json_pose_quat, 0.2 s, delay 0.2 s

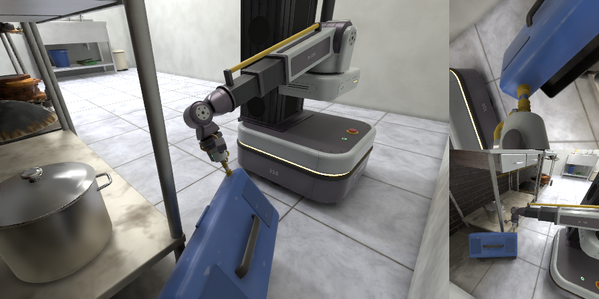R 80 -613 299, 48 13 -87, -14 -97 -22, 0. Camera 451 -1000 669, -63 62 -47, 71 70 -3
{"arm": {"position": [0.080, -0.613, 0.299], "rotation": [0.091, -0.961, 0.093, -0.242], "gripper": 0.000}}

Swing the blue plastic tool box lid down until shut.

{"arm": {"position": [0.029, -0.639, 0.242], "rotation": [0.153, -0.909, 0.108, -0.371]}}
